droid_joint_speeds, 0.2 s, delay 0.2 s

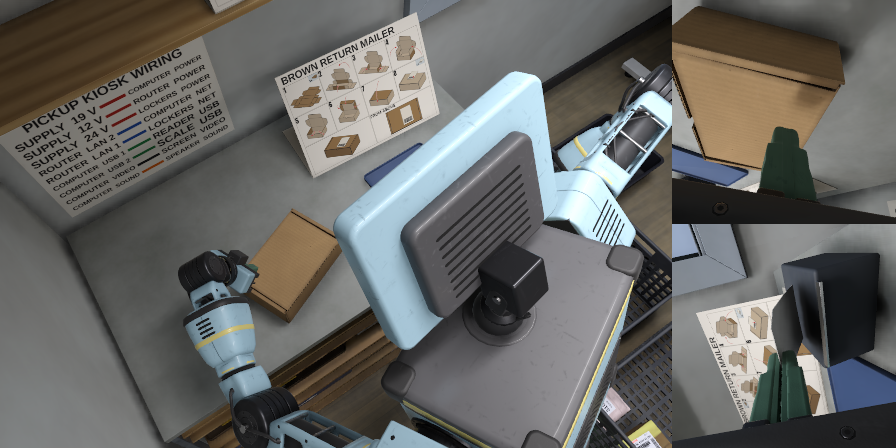R joints 61 106 -121 132 -57 -73 56, 241 -559 931, 85 -45 -28, -25 14 -96, 0. L joints 74 9 -47 61 68 -85 -56, 583 19 924, -2 -50 -87, 100 -4 0, 0. Torso joints 483. Base. Camera 67 326 2134, 30 -37 -88, -84 -53 -6

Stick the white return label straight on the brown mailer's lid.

[0.16, -0.38, 0.39, 0.01, 0.37, 0.16, -0.47, 1.00, 0.00, -0.01, 0.00, -0.02, 0.00, 0.00, -0.01, 1.00, 0.000, 0.000, 0.000, 0.00]
